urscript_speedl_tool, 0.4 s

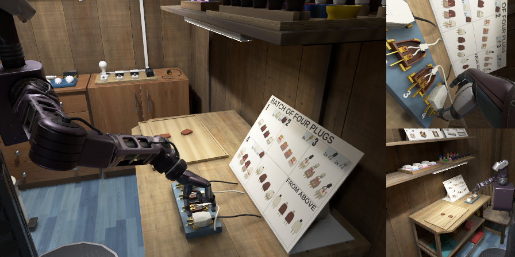R 12 526 606, 14 86 -49, 97 -1 25, 34, tips 13 7 105, 13 72 106, 5 37 61, -8 34 53, -18 33 48. Base. Camera 587, -1 42 91, 100 2 0

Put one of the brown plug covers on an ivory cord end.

speedl(in_tool([0.088, -0.002, -0.092, -0.19, 0.18, -0.50]), a=5)
rq_move(182)
set_thumb([0.000, 0.014, -0.002])
set_index([0.000, -0.014, -0.002])
set_middle([0.000, 0.000, -0.005])
set_ring([0.000, 0.000, -0.006])
set_little([0.000, 0.001, -0.005])
set_base([0.000, 0.000, 0.000])
